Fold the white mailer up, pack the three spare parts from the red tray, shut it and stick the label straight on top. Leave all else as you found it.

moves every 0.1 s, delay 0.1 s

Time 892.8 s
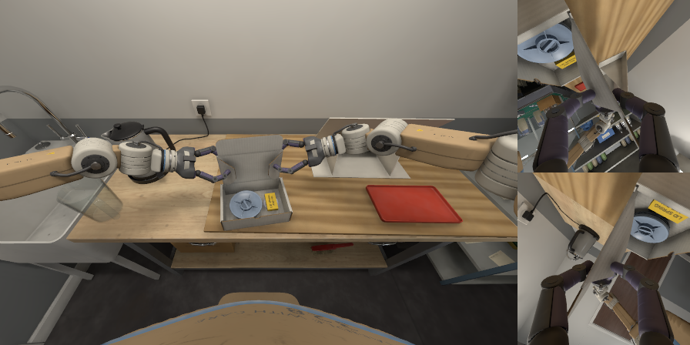C548 R514601351411543513512551415021t500480645i500517645e606550294 L475601345582544536488450586022t500519645i500481645e379555280 E500548

R495501502499500500500t500505499i500492498 L504501503500500500500i500508498
R497502501492500499500t500505499i500491498 L502502503492499499500i500506499
R498501500492500499500t500506498i500491497 L501501502493500499500i500503500
R499500499t500505499i500495499 L501500500497500500500t500497500
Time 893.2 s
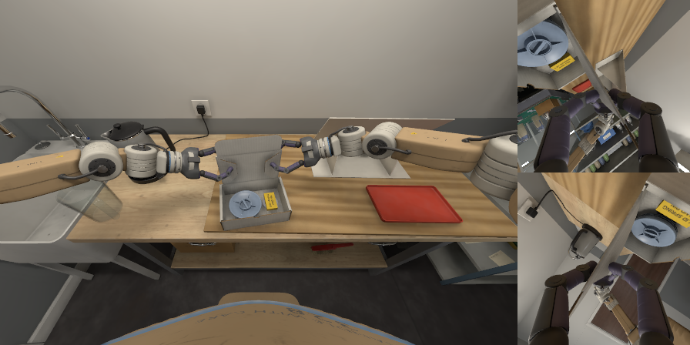C548 R512602352411543512512548413013t500483645i500513644e603550295 L477602347582544535488453587012t500515644i500487644e381555282 E500548

Rt500506499i500495499 Lt500497500i500502501
Rt500503500i500499501 Li500503500
Rt500504499i500498500 Lt500497499i500504499
Rt500505499i500496499 Lt500497499i500504499
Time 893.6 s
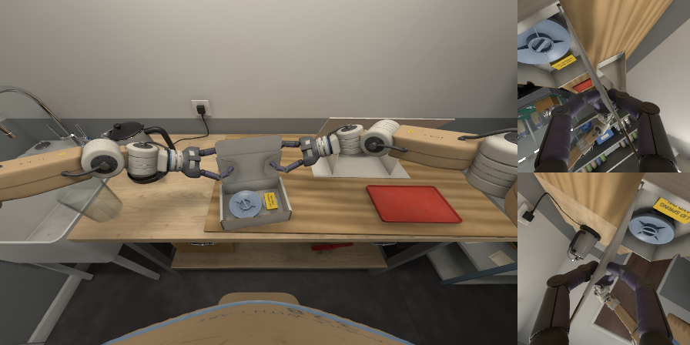C548 R512602352411544511512547412010t500485645i500512645e603550295 L477602347582545535488454588009t500513645i500488644e381555282 E500548

Rt500507498i500494498
Rt500508497i500492497
Rt500508497i500491497 Li500504499
Rt500509496i500490496 Lt500496499i500506498
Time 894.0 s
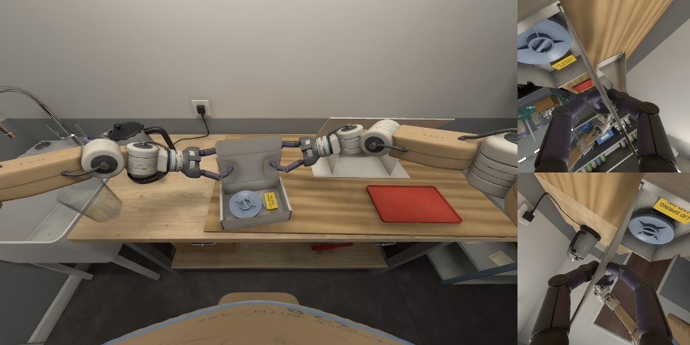C548 R512602352411544511512547413007t500487645i500510644e603550296 L477602347582545535488454588008t500512644i500488644e381555282 E500548

Rt500510496i500489495 Lt500495498i500508497
R501499498502500500500t500505498i500495498 L500498499502500500500t500498499i500504499
R501498497505500501500t500499500i500501500 L500497498504500500500t500501500i500500501
R502497496507500501500t500498500i500502500 L500497498506500500500t500503500i500498500
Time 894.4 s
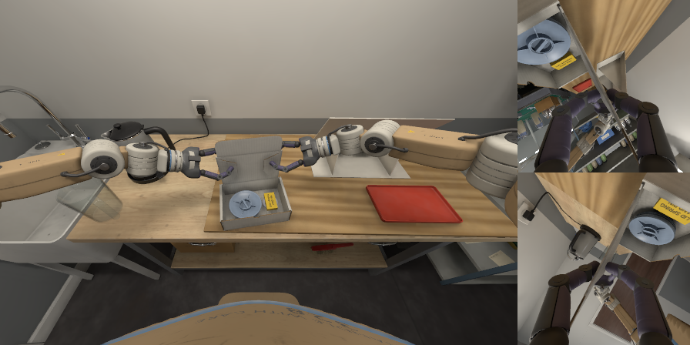C548 R512602352411543512512550414007t500487645i500510644e604550295 L477602347582544536488452587009t500513644i500487645e381556282 E500548

R502496496507500501500t500496500i500504500 L500497497506500501500t500505500i500496500
R503496497503500501500t500490500i500512501 L499497496504500501500t500512500i500489500
R506497497496500499500t500482500i500520501 L498497496500501500500t500527501i500473501
R508497497491499498500t500482500i500522501 L496498496496501500500t500540499i500457499
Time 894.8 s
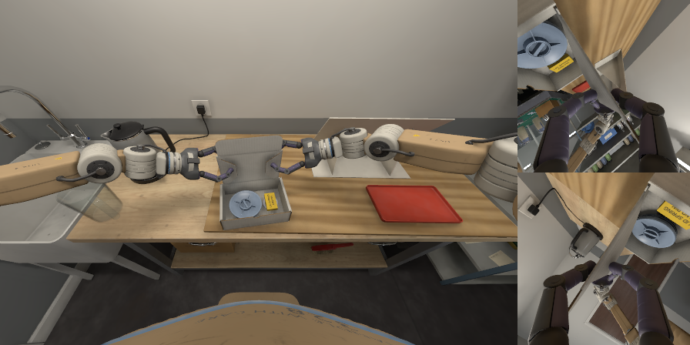C548 R514601351411543513512552415031t500474646i500522645e606550294 L476601346582543538489447584035t500527645i500475646e380556281 E500548

R508497497490499498500t500487500i500518501 L494497496493500500500t500539500i500445494
R509497498489497497500t500499500i500512500 L494497496492501499500t500530501i500443488
R510498499488495496500t500504500 L494498495491502499500t500515501i500476497
R514497500490495497500i500502500 L493498496490503500500t500506501i500501503
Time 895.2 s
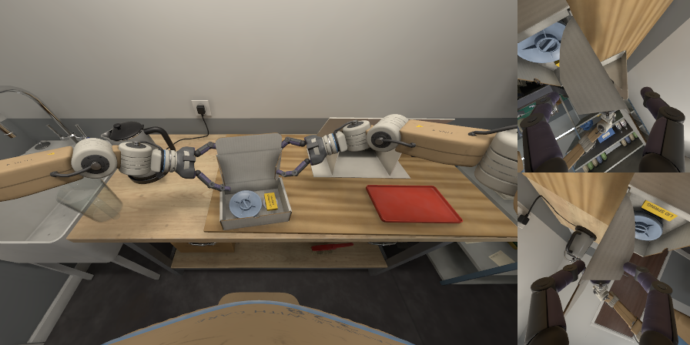C548 R518601351412548502518537409058t500466646i500540646e602547296 L474601344583546531490457590126t500570647i500413639e379554280 E500548

R521493501494497498500t500503500i500498500 L492498497490504501500t500505499i500513507
R528488501497498499500i500493501 L490497496491504501500t500503500i500510505
R533481500500499499500i500492501 L485495495494503500500
R526473499505501499500i500493500 L479491493496502500500
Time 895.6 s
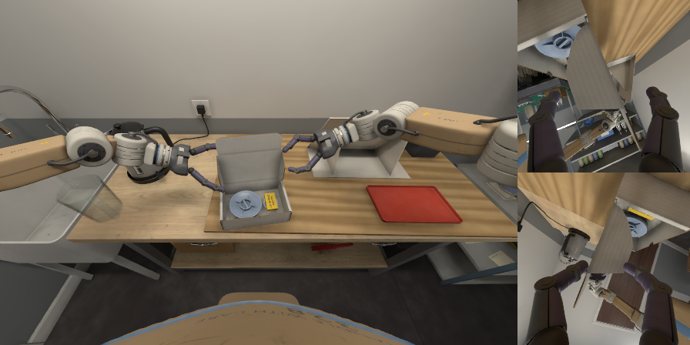C548 R527598351413549496521531407052t500468646i500537646e603544296 L470601343584549522494468595126t500574646i500426646e379551281 E500548

R509465497511503499500i500496500 L474487492e489487490
R493463496516503499500 L475492491498500500500
R484469496518503498500 L483506490495498500500
R479476496518504498500 L493521489491497501500
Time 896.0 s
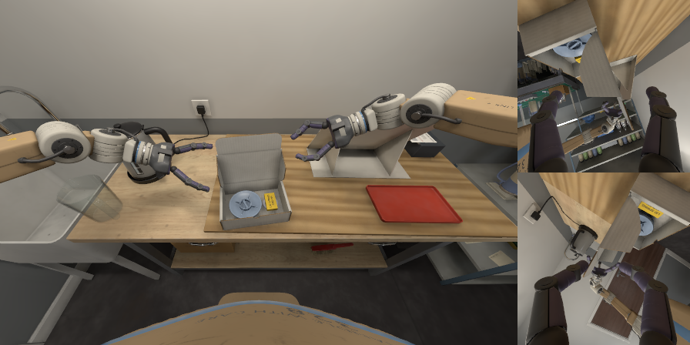C548 R529584351414550509518547414047t500468646i500532647e612536291 L460598340584550520494472596126t500574647i500427647e374547277 E500548

R475483496517504497500 L501532488489496501500
R470488496517504496500 L505538487488495501500
R465493496517504496500 L505539487488495501500
R461497496517504496500e481495512 L505540487488495502500
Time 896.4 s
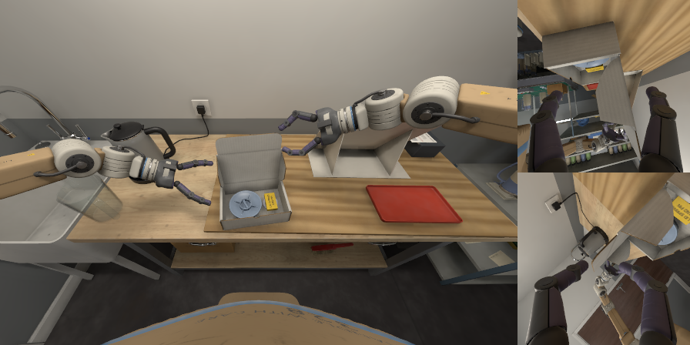C548 R515578351418550529517569429046t500468646i500531647e613532290 L460615335582554515488491599126t500574647i500427647e376554277 E500548

R459499496517504495500e475495515 L505539486490496502500
R460499496516504494500 L504537487494497501500
R461500496515504494500 L504535488
R469500497512504495500 L503528490
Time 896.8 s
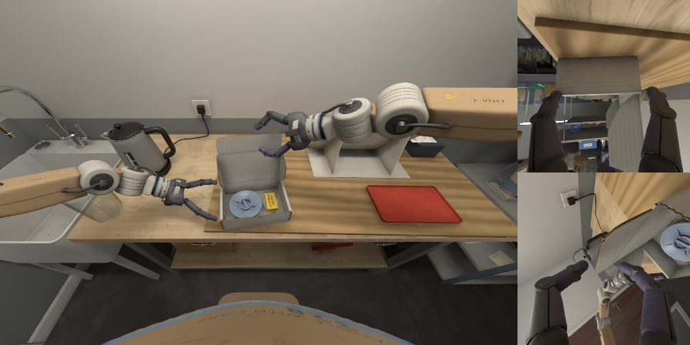C548 R498578350424548545520582446046t500468646i500531647e601530296 L462632330581557513484501599126t500574647i500427647e379562277 E500548

R482500498507502498500 L503515493
R493499499504501499500 L502505496
L502500498
hold
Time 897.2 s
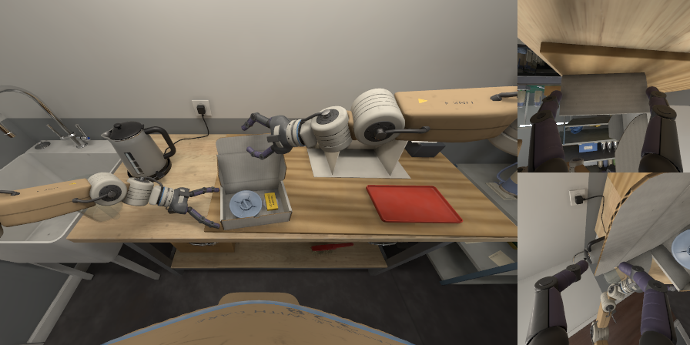C548 R493578350427546550521585452046t500468646i500531647e597530298 L463636328581557513483500599126t500574647i500427647e380564277 E500548

hold
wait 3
L501498500
hold
hold
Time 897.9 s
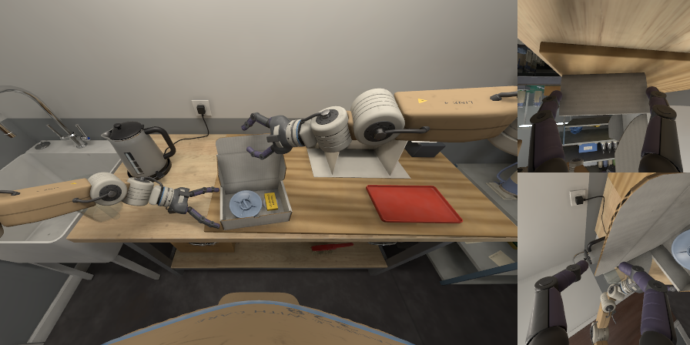C548 R493578350427546550521585452046t500468646i500531647e597530298 L462636329581557513483500599126t500574647i500427647e380564277 E500548

hold
R501498499 Lt500502498i500498499
Lt500509495i500491496
Lt500519488i500480489
Lt500523483i500475484
Lt500519485i500479486
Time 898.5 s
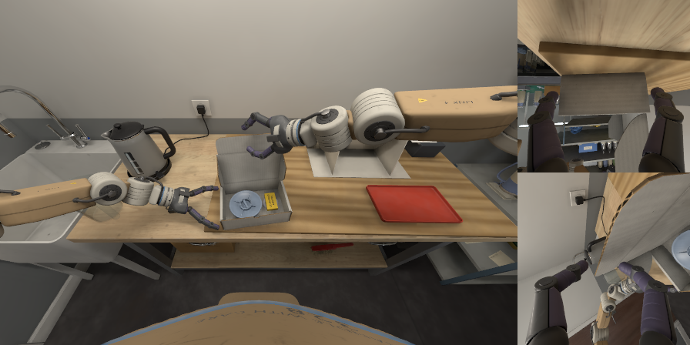C548 R493578350427546550521585452046t500468646i500531647e597530298 L462636329581557513483500599126t500583641i500418643e380564277 E500548

Lt500510491
hold
hold
hold
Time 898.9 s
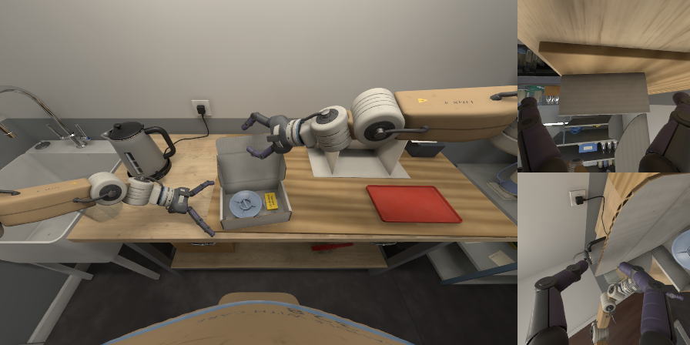C548 R493578350427546550521585452046t500468646i500531647e597530298 L462636329581557513483500599126t500601626i500397629e380564277 E500548

R502503500499501500500 L507501500500501500500
R502508501 L514503501
R502510501498501500500 L517504501500501500500
R502510501498501500500 L517504502500501500500
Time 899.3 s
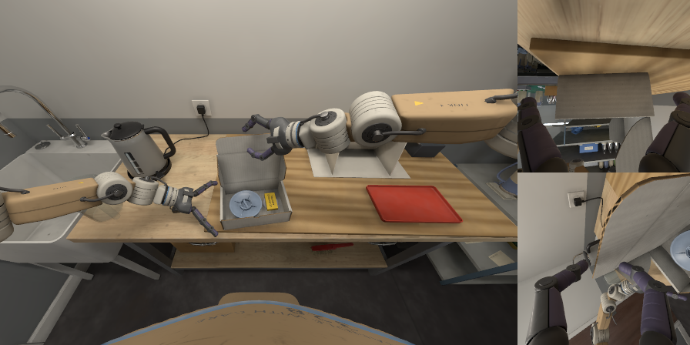C548 R493581351427548550521584450046t500468646i500531647e596532299 L467638329581557512485500599126t500601626i500397629e383566279 E500548

R502509501498502500500 L516504502
R501508501 L515504501500501500500
R501505499 L509502500
L503499500
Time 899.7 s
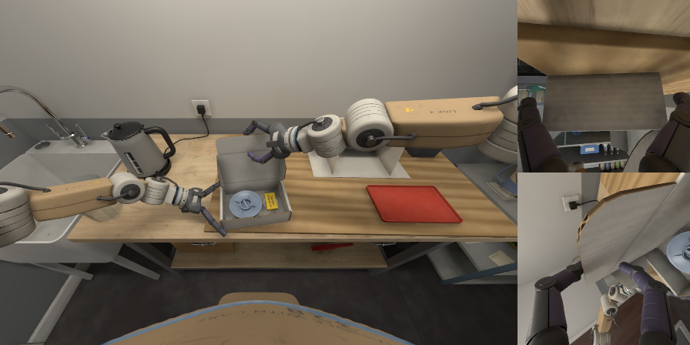C548 R494585352428549550520583448046t500468646i500531647e595534299 L472640330582557511486501599126t500601626i500397629e387568282 E500548

L501498499
R500498499
hold
Lt500494505i500507504
R502499498506496498500 L500498499t500488510i500514508
R504500497512492497500 L499498499t500488510
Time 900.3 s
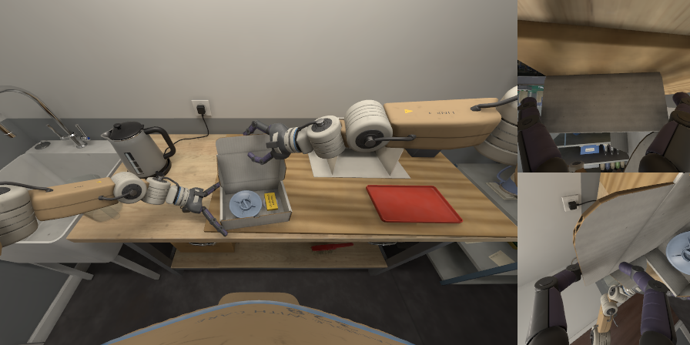C548 R493585352428548550520584449046t500468646i500531647e596534299 L472640330582557511486501599126t500598629i500402632e387568282 E500548

R505501496514490497500 L499497498t500487510i500511507
R504501496514490497500 Li500496497
R504500497515489497500 L500498499t500497501i500508504
R504501497515489497500t500500501e505503498 L499498499t500500499i500510505
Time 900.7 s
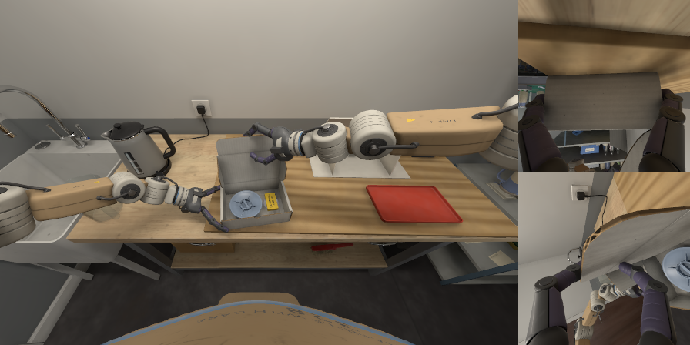C548 R495586351424543549530590468047t500468646i500531647e598537298 L472639330581557511486501599126t500587639i500409636e387568282 E500548

R505501498515490497500e503504499 L499498498t500496502i500512507
R504501497515490497500 L499497499i500510506
R503502497515491497500t500503500i500499500 Lt500495503i500508504
R503502496516491498500 Lt500494503i500509504
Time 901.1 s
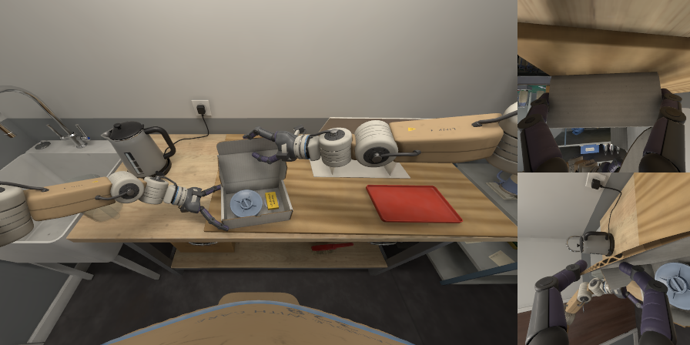C548 R496586350418536545537593493049t500466647i500531647e601538297 L471639330582557511486501599126t500585639i500416640e386568282 E500548

R503503496516492498500t500504499 Lt500493504i500510505
R503503496516492498500 Lt500492504i500511505
R503504496517493497500t500504499 Lt500491504i500512505
R503505495517495497500t500504499 Lt500490505i500514506
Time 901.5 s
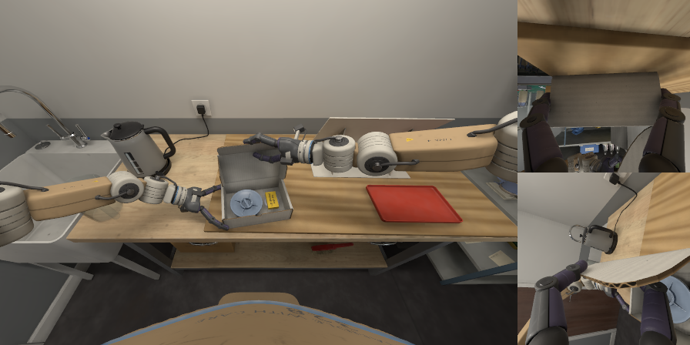C548 R496587348414529541539590518047t500467646i500531646e603542296 L471639330582557511486501599126t500585640i500417641e386568282 E500548

R503505495517495496500 Lt500490505i500515506
R503506495517496496500t500505499 Lt500489505i500517506
R503508496517497498500i500502500
R502511496517499501500i500503501 Lt500486506i500519507
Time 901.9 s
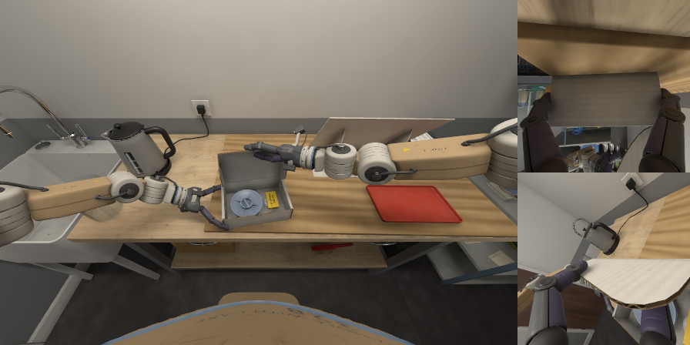C548 R497589346412522541541580545044t500468646i500528646e603546296 L471639330582557511486501599126t500584640i500418641e386568282 E500548

R501513496516501505500i500504501
R501514496515502507500i500505501 Lt500485506i500521507
R501516496514504507500t500505500 Lt500484507i500523508
R500516496513507507500 Lt500483507i500524508
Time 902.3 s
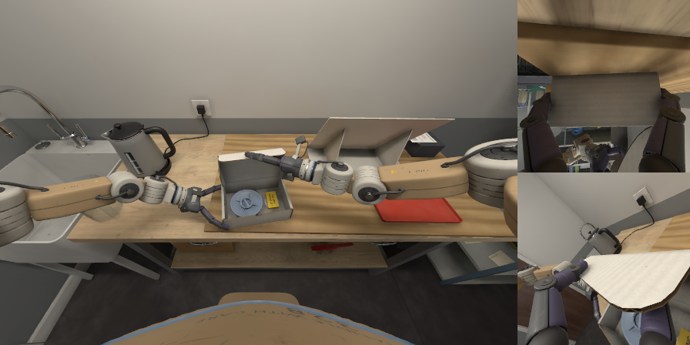C548 R497593345411506546536570562046t500467646i500530647e601560294 L471639331581557511486501599126t500583640i500419641e386568282 E500548

R500516497511511506500i500503500e483538492 Lt500483507i500526508
R500514497508512505500t500506499i500501500e482532493 Lt500481507i500527508
R500505498502504501500i500499500 Li500529509
R500494500496494498500 Lt500480508i500530509
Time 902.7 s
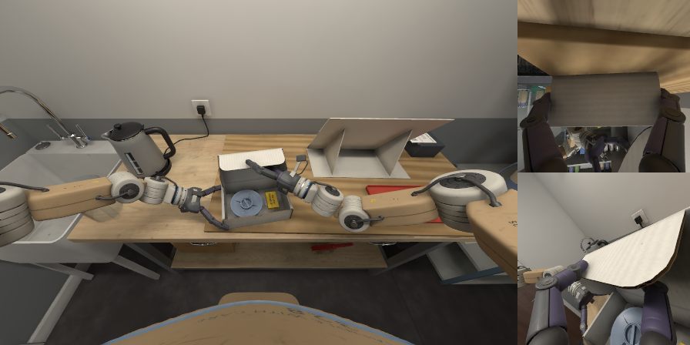C548 R497599345418492557539564566048t500469646i500533647e597571292 L471639330582557511486501599126t500583640i500419641e386568282 E500548

R500487501492490496500 Lt500479508i500532509
R501487501490491495500 Lt500478508i500533509
R501487501489493493500t500503499 Lt500477508i500535509
R501488501487496492500 Lt500476508i500536509
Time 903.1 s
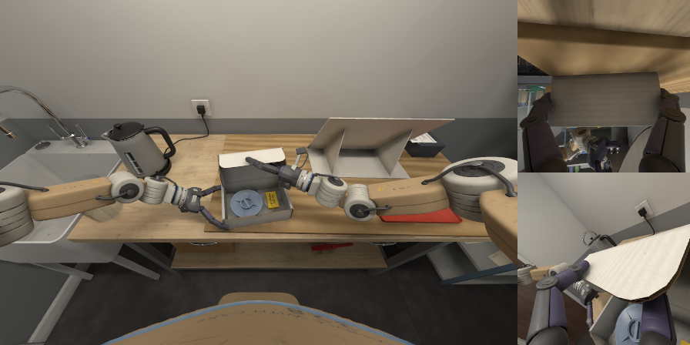C548 R497595345411503546535569563045t500470646i500531647e601558294 L471639330582557511486501599126t500583640i500419641e386568282 E500548

R501487501486498492500t500502500 Lt500475508i500538509
R501488501488499493500t500501500 Lt500475508i500540509
R501492500493499496500t500499500 Lt500474508i500541509
R501495500497499498500 Lt500473509i500543509
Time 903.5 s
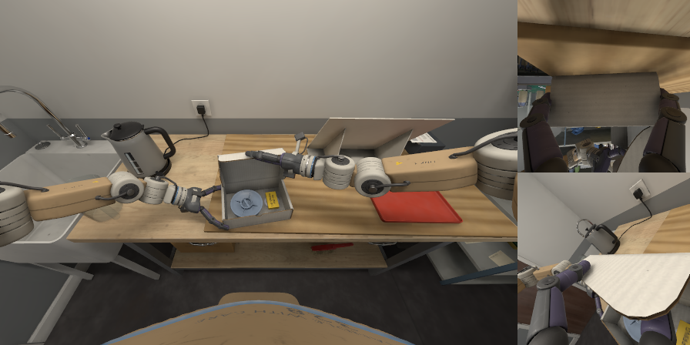C548 R497591346411520542541575551043t500471646i500531647e603547296 L471639330582557511486501599126t500582640i500419641e386568282 E500548

Lt500472509i500544509
Rt500499500
hold
Rt500499500
R500499498t500499500
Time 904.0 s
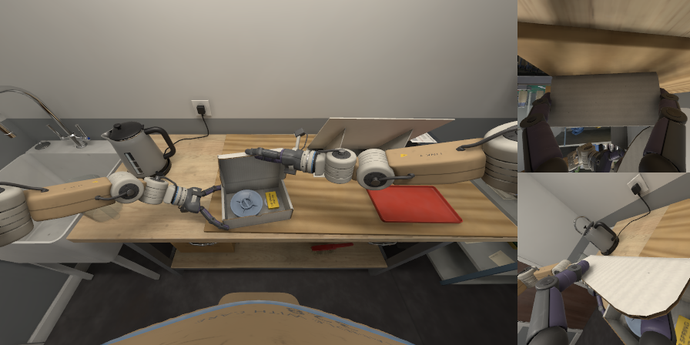C548 R497590346411522541542576550045t500469646i500531647e603546296 L471639330581557511486501599126t500582641i500419641e386568282 E500548

Rt500499500
hold
Rt500499500i500500499
hold
Rt500499501
hold
R509497494i500500501
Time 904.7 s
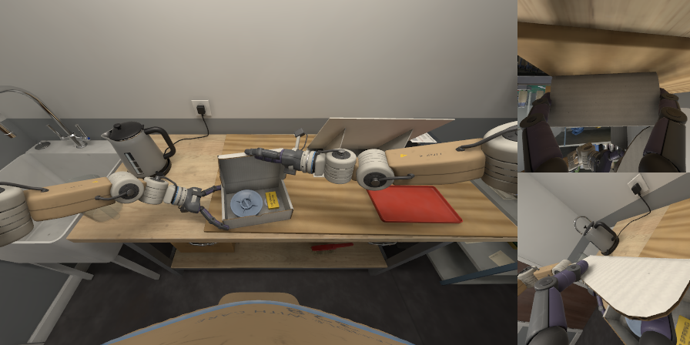C548 R497590346411522541542576550046t500468646i500531646e603546296 L471639330581557511486501599126t500582641i500419641e386568282 E500548

R524493487
R535490483t500501500
R536488483499501500500t500501499
R527488487495502499500e524492482
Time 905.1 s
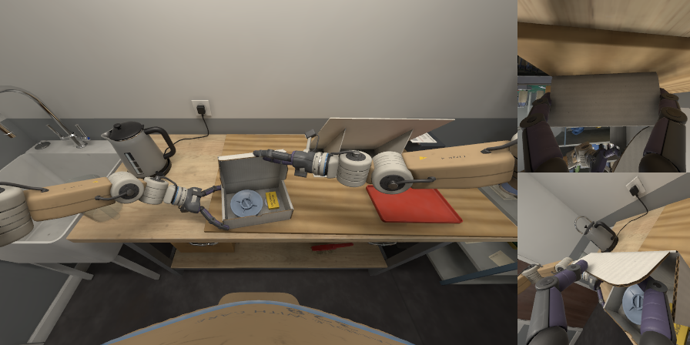C548 R506588342412522541542576550047t500468647i500531647e612544291 L471639330582557511486501599126t500582641i500419641e386568281 E500548

R513487494489504497500
R504488500484506496500
R501490503483507495500
R501493504483507495500
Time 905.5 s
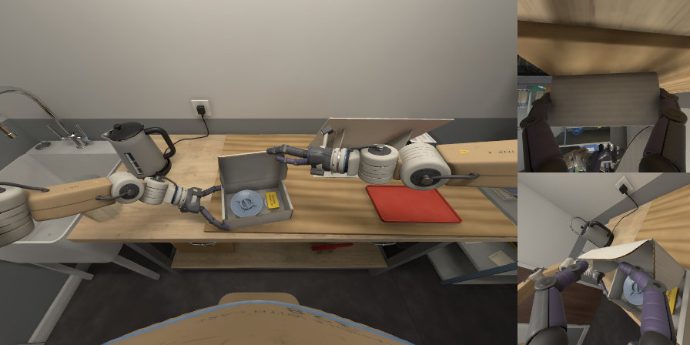C548 R513584339415531543547581536046t500468646i500531647e618538286 L471639330581557511486501599126t500582641i500419641e386568282 E500548

R503495505484507495500
R504498506484507495500
R505500506483507495500
R506502507483507495500
